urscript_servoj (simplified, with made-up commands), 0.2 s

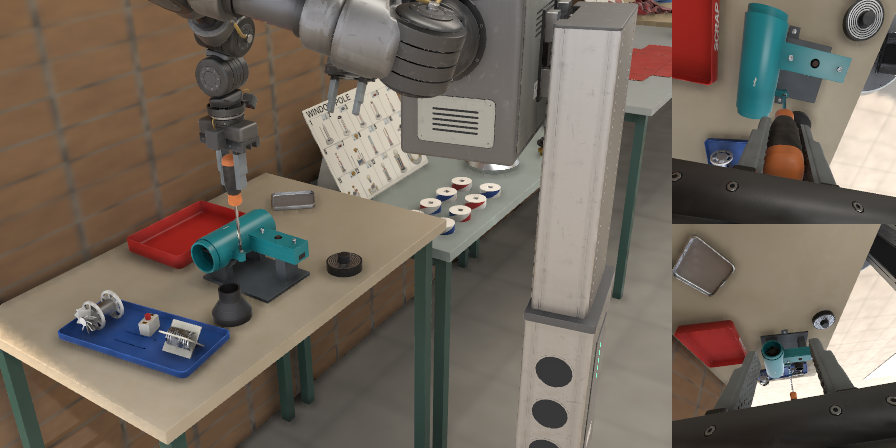R joints 89 63 -98 108 -59 19 48, 470 -311 259, 0 53 -85, -100 0 0, 54. L joints 108 7 -126 101 -53 11 -100, 508 94 235, 1 -1 -100, -98 19 -1, 29. Torso joints 886. Base. Camera -284 1199 791, 42 -80 -44, -90 -44 -4
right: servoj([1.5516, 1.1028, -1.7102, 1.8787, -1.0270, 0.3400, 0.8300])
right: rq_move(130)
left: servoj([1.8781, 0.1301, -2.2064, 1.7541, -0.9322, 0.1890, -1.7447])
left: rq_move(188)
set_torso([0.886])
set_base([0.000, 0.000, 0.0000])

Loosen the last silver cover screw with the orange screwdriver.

right: servoj([1.5517, 1.1018, -1.7104, 1.8765, -1.0274, 0.3411, 0.8290])
left: servoj([1.8460, 0.1421, -2.1583, 1.7391, -0.9881, 0.1719, -1.4273])
left: rq_move(255)
set_base([0.000, 0.000, -0.0002])
